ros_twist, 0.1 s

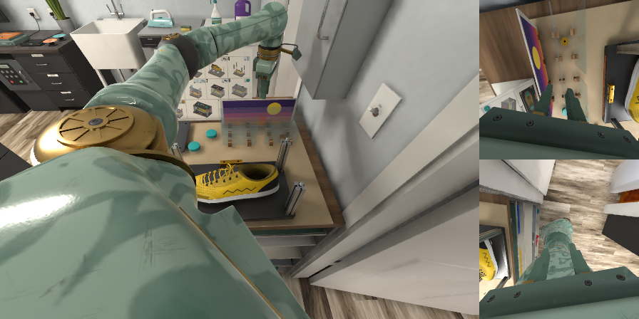R 262 -121 1187, 0 0 -100, -17 -99 0, 38. L 503 535 1065, -1 0 -100, -79 -61 1, 26. Base. Head 57 49. Camera 94 66 1412, 35 55 -76, 84 -54 0

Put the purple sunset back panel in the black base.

right_twist: {linear: {x: 0.000, y: 0.000, z: 0.000}, angular: {x: 0.00, y: 0.00, z: 0.00}}
right_gripper: {position: 0.038}
left_twist: {linear: {x: 0.046, y: 0.099, z: -0.027}, angular: {x: 0.02, y: 0.00, z: 0.66}}
left_gripper: {position: 0.026}
cmd_vel: {linear: {x: 0.000, y: 0.000}, angular: {z: 0.00}}
head: {pan: 0.00, tilt: 0.00}
